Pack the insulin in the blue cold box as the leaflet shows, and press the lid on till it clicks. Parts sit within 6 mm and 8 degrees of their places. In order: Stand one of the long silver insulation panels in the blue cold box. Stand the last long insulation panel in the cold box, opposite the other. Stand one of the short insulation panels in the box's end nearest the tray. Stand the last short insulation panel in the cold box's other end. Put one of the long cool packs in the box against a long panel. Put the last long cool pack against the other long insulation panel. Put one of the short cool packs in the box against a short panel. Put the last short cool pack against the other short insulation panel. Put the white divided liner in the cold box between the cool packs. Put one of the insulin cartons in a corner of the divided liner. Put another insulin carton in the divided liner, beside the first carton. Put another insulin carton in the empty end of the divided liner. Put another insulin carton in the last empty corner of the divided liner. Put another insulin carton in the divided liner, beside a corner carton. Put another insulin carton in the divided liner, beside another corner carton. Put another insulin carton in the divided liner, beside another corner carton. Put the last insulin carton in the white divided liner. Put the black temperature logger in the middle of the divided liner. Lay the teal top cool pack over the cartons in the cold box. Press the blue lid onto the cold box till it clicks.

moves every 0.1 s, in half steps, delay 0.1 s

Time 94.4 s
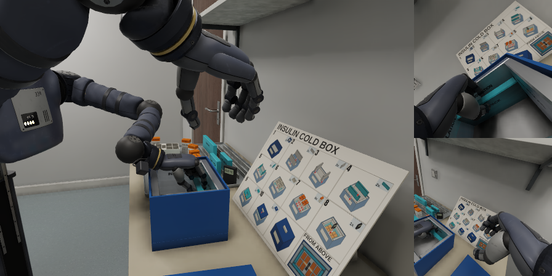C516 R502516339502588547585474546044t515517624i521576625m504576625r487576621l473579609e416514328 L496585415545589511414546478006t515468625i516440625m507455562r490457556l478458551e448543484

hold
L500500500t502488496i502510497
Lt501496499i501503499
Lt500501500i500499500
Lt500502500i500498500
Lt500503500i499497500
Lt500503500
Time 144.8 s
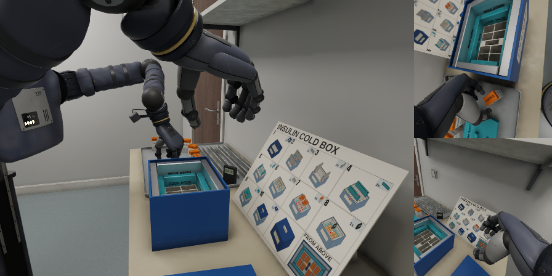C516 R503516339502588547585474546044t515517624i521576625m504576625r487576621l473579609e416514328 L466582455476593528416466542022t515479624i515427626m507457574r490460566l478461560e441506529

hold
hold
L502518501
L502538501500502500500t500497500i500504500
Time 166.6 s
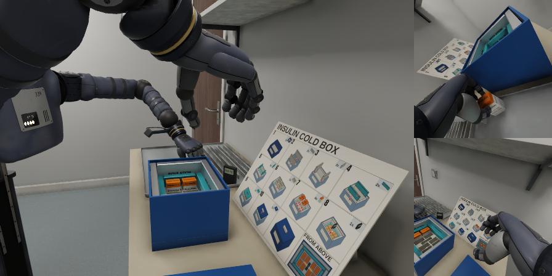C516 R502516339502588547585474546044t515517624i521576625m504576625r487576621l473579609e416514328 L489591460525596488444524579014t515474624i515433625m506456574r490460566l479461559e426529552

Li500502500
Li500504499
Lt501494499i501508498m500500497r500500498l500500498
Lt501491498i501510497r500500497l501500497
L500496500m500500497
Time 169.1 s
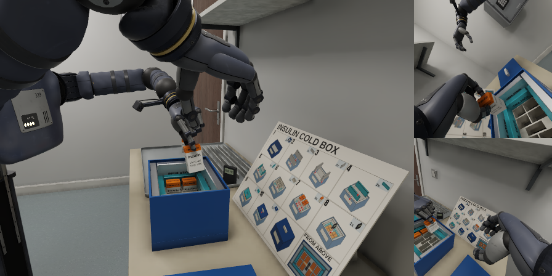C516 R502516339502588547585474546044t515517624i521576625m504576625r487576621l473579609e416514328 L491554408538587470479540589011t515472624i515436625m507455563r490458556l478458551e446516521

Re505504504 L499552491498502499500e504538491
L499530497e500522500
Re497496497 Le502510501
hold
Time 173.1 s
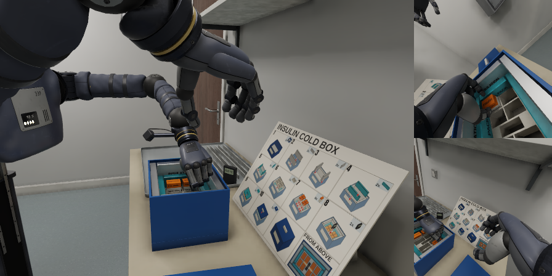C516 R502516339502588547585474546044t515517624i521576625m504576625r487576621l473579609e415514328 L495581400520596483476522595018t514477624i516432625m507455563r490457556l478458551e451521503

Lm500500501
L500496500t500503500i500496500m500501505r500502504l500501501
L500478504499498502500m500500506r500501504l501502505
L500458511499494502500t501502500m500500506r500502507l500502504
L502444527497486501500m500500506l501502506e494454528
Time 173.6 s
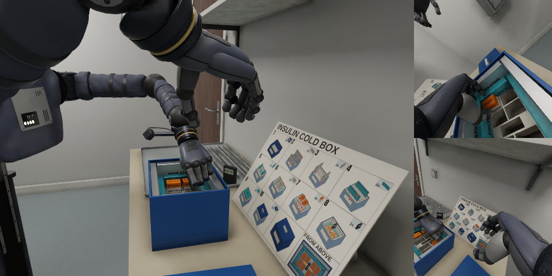C516 R503516339502588547585474546044t515517624i521576625m504576625r487576621l473579609e415514328 L495579400520597483476522595021t514479624i516429625m507456567r490459559l478459552e451520503

L504440545497476501500m500501505r500499503e488444541
L504450555499468504500r500500502l501500504e484448545
L506464562499466504500r500500502l501500502
L508474563499464504500
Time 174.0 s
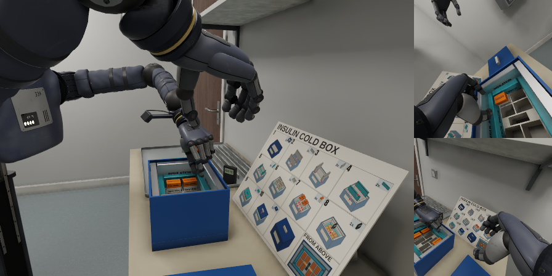C516 R502516339502588547585474546044t515517624i521576625m504576625r487576621l473579609e416514328 L495567409521597485460523589022t515480624i516427625m507457573r490459564l479461558e448509511

L508482563497464503500l500500501
L508486563497464503500
L507490565497464503500
L505494564497464503500
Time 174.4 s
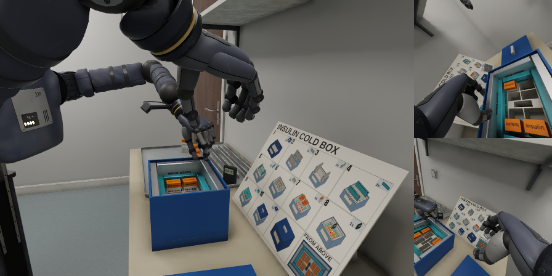C516 R502516339502588547585474546044t515517624i521576625m504576625r487576621l473579609e416514328 L497563424523597489437523574022t515480624i516427625m507457574r490459565l479461560e445507522

L506498562497464503500e484498535
L508498563497464503500
L508500563497464503500
L506506562497464503500
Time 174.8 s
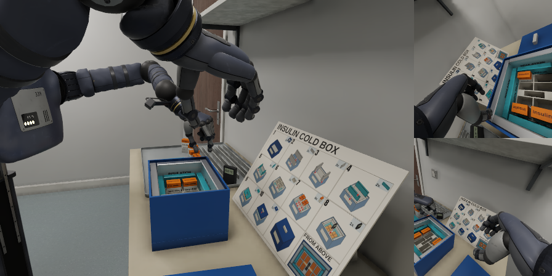C516 R502516339502588547585474546044t515517624i521576625m504576625r487576621l473579609e416514328 L499561438524597492419524553022t515480624i516427625m507457574r490459566l478461560e441507530

L508510563497464501500
L507516565497464501500e487506523
L506524562497464501500
L506536560496466499500
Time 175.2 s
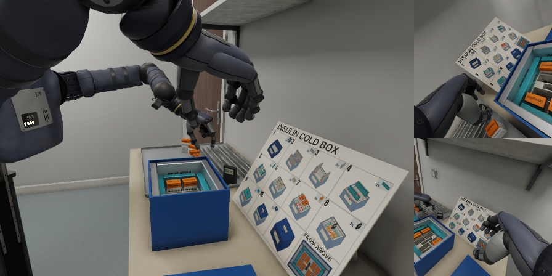C516 R502516339502588547585474546044t515517624i521576625m504576625r487576621l473579609e416514328 L500564452524597496407524528022t515480624i516427625m507457574r490459566l478461560e438510537

L506550556496468499500
L507562543497474501500
L504568529499484502500e502528501
L500554515500492500500
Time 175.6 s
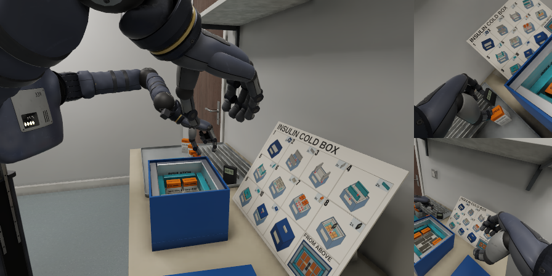C516 R502516339502588547585474546044t515517624i521576625m504576625r487576621l473579609e416514328 L502574464524597499403525504022t515480624i516427625m507457574r490459566l478461560e436516540

L500532504
L500514500
hold
hold
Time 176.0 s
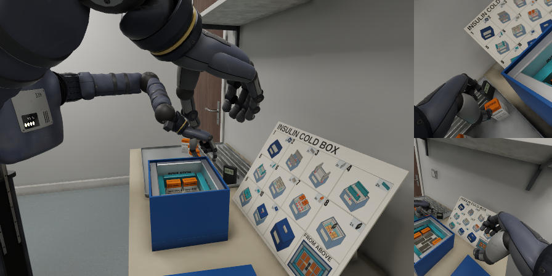C516 R502516339502588547585474546044t515517624i521576625m504576625r487576621l473579609e416514328 L502583466525597500403525501022t515480624i516427625m507457574r490459566l478461560e437520540

L500500500
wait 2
L500516500
L500534500t500496500i500503500
L500538500l501500499
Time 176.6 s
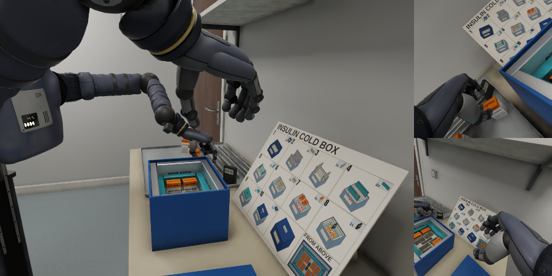C516 R502516339502588547585474546044t515517624i521576625m504576625r487576621l473579609e416514328 L502585466524597500403524501022t515480624i516427625m507457574r490459566l478461560e437521539

L500534500t500497500l501500500
L498518499500498500500t500497500i500503500
L497506501t500493499i500507499m500500498r500500498l500500498
Lt500498500i500502500m499500500r500501500l500500499
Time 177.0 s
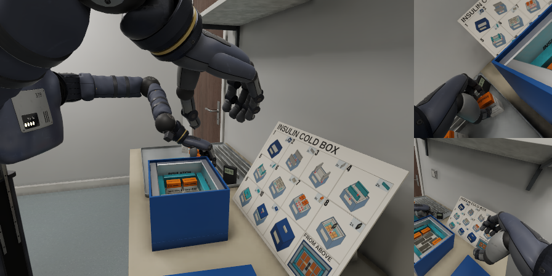C516 R503516339502588547585474546044t515517624i521576625m504576625r487576621l473579609e416514328 L502591466524597500403524500016t515475624i516431625m507457574r490459566l479461560e438524538

Lt499498500i499503500m499500501l500500501
Lt500499500i500502500l500500501
Lt500495499i500507499m500500499r500499499l500500499
Lt500491498i501509497m500500497r500500497l501500497
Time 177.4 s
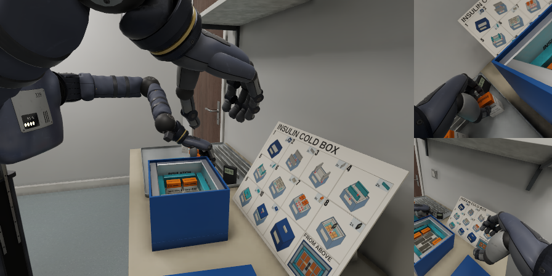C516 R502516339502588547585474546044t515517624i521576625m504576625r487576621l473579609e416514328 L502591467524597500403524500012t515473624i515434626m506457574r490460565l479461559e438525538

L500494500
L500474500500502500500t500490498i501509498m500500497r500500497l501499497e499478502
L499448497t501490498m500500497r500500497
L498420493500504500500m500500497l500500498
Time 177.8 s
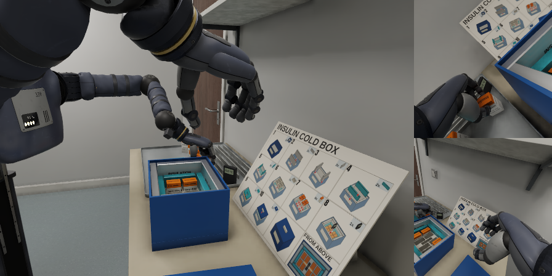C516 R503516339502588547585474546044t515517624i521576625m504576625r487576621l473579609e416514328 L502587467524597500403524500011t515472624i515436625m506457570r490460562l479460556e437523539

L496402488500506500500m500500497r500499497l500500498
L494394483498510499500e491450507
L491398475499516497500m500500497r500499497l500499498e488446508
L489406463497524497500
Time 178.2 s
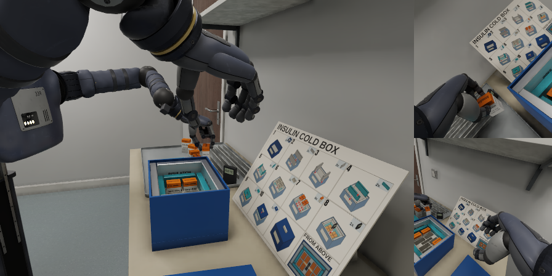C516 R502516339502588547585474546044t515517624i521576625m504576625r487576621l473579609e416514328 L501566463525597497403525506011t515472624i515436625m506457567r490459559l479460554e436513541

L486418454494528498500m500500497r500499498l500499498
L486436449494532498500
L485456445495536496500
L486472443493536495500m500498499r500499499l500499499
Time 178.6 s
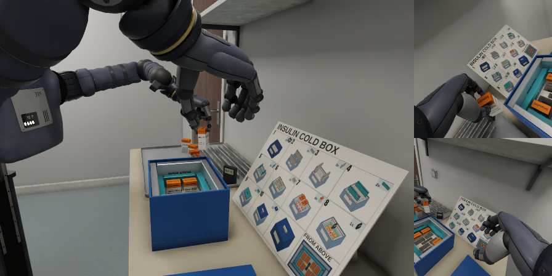C516 R502516339502588547585474546044t515517624i521576625m504576625r487576621l473579609e416514328 L498550452526596489408528527011t515472624i515436625m506457564r490458557l478459552e434506541

L484484442493536497500e506496491
L484494442493538497500e506496490
L484500442493538497500
L484508442492536499500
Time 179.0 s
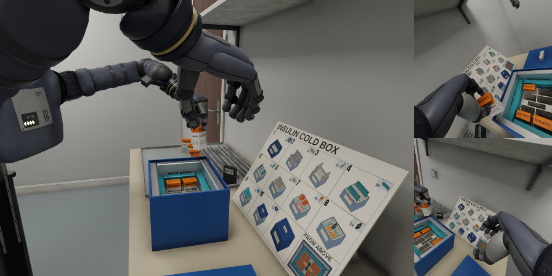C516 R502516339502588547585474546044t515517624i521576625m504576625r487576621l473579609e416514328 L494546439523594477420532551011t515472624i515436625m506455563r490458556l478458551e435505539

L484510442492536499500
L486514443492536499500
L485518440493538502500
L485520440493538502500
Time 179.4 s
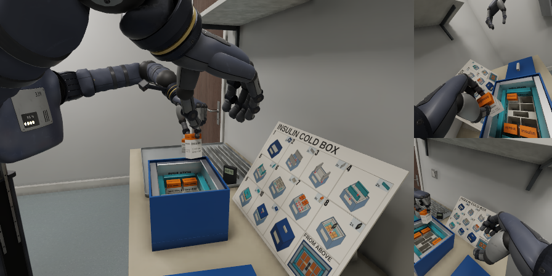C516 R502516339502588547585474546044t515517624i521576625m504576625r487576621l473579609e416514328 L491549425516593466437536569011t515472624i515436625m506455563r490458556l478458551e439507535

L487522441493536502500
L487526441493536502500
L486532443493536502500
L486544449493534502500
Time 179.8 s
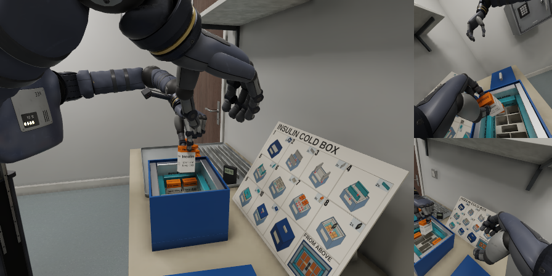C516 R502516339502588547585474546044t515517624i521576625m504576625r487576621l473579609e416514328 L487554412504591459458539582011t515472624i515435625m506455563r490458556l478458551e444513526

L487552456493530502500
L493544474496518500500
L498530489
L497512497499502497500
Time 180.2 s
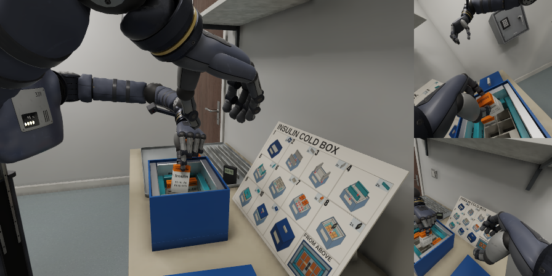C516 R503516339502588547585474546044t515517624i521576625m504576625r487576621l473579609e416514328 L485564404495590456472541587011t515472624i515435625m506455563r490458556l478458551e447529518

L497504501
Le499494502
hold
hold
